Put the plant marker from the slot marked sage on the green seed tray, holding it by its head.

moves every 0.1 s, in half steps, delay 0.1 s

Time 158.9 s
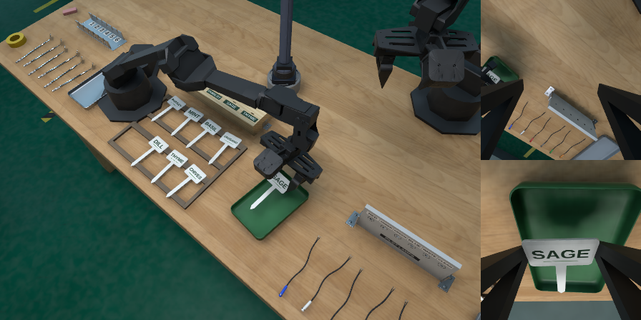C557 R509684349477596482572505430054 L566622362501600500599499489066

R509474486488502492500
R510472476484504486500
R512496472
R510510476488502492500
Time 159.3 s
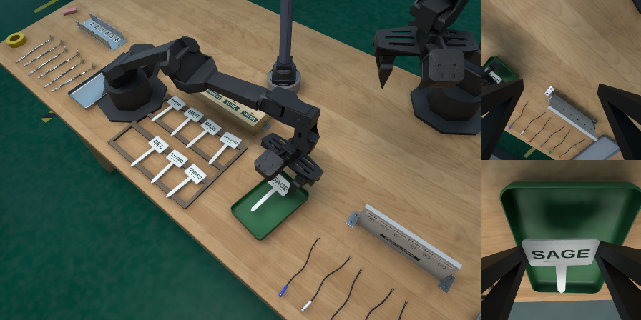C557 R509687347477595480571502429054 L566622362501600500599499489066

R509504480
R505506485495500496500
R503508491
R503502492
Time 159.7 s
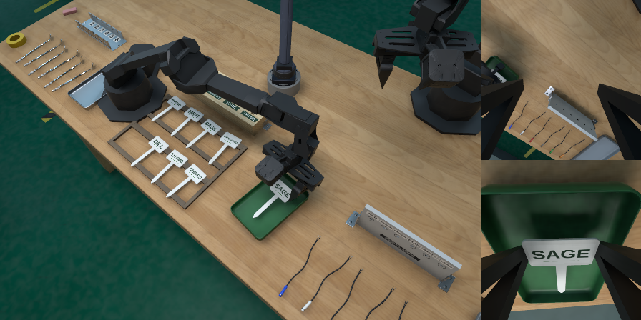C557 R510690345479595477571498429054 L566622362501600500599499489066

hold
hold
hold
hold
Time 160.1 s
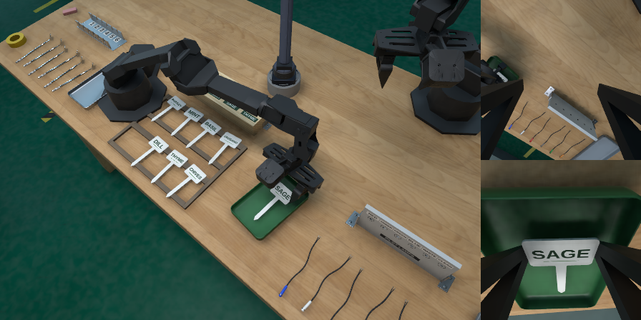C557 R511691345480595477571498430054 L566622362501600500599499489066

R501488496499502497512
hold
hold
hold
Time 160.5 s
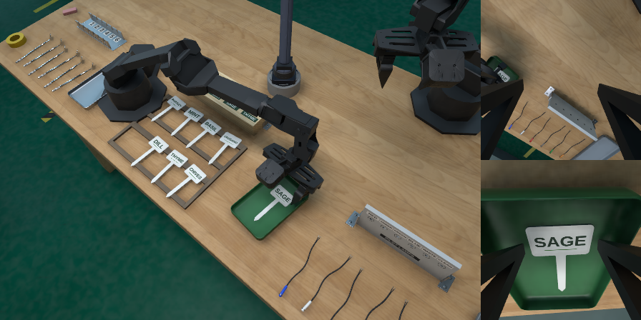C557 R511691345480595477571498429066 L566622362501600500599499489066

R505468493496502494500
R511436491491502489500
R511406493490500486500
R503378497491500489500
R495350502
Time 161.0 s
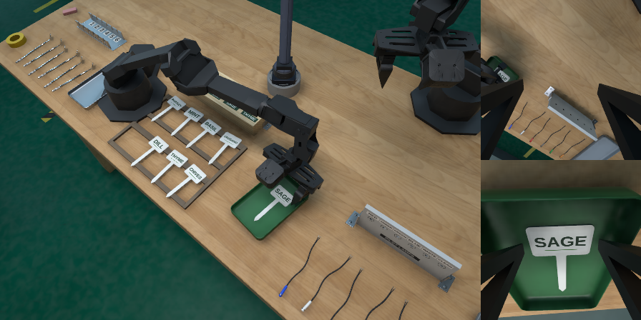C557 R511690345480595477570497429066 L567622362501600500599499489066

R487332512
R485328514493500491500
R483334517
R487360514
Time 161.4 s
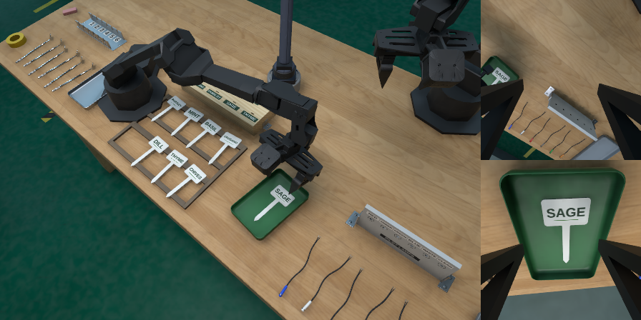C557 R508675347480595477570498429066 L567622362501600500599499489066

R495390509
hold
R502430501
hold
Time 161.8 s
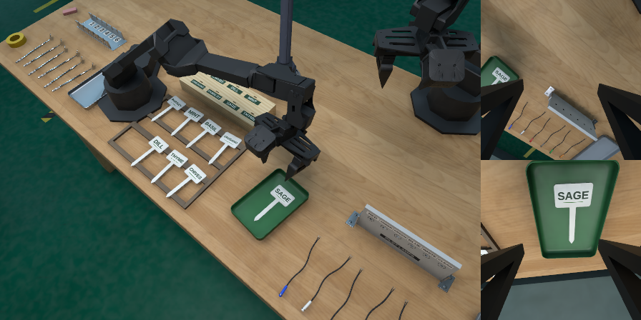C557 R506667348479595477570498429066 L567622362501600500599499489066

hold
hold
hold
hold
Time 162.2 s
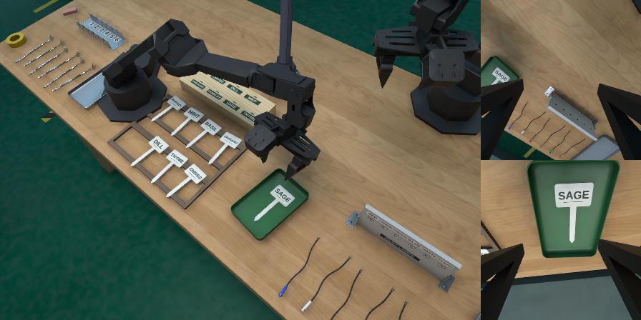C557 R506667349479595477570498429066 L567622362501600500599499489066

hold
hold
hold
hold
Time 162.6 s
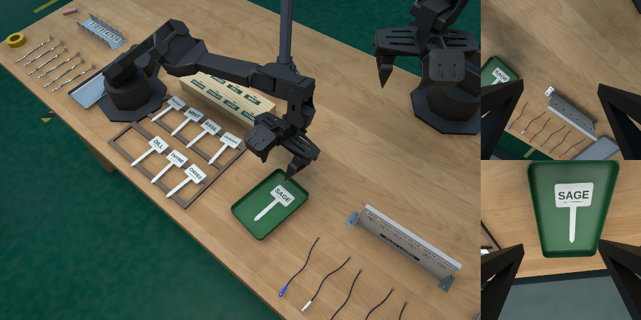C557 R506667349479595477570498429066 L567622362501600500599499489066

done
